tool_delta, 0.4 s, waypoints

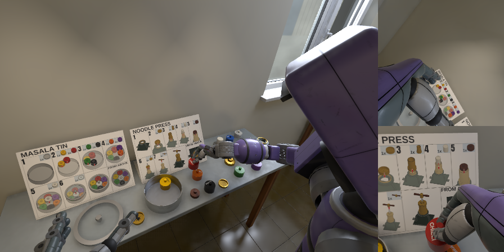R 70 659 682, -54 84 -5, -9 0 100, 2, tips 15 34 124, 16 57 126, 7 45 63, -10 42 56. L -136 298 156, 0 18 98, 99 -10 2, 96, tips 15 12 123, 21 -106 124, 4 -106 125, -13 -107 122. Base. Camera 1631, 3 55 84, 100 -6 0

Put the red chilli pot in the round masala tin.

R586401561502500498498t503515495i502486495m500500500r500501499 L500500500500500500500
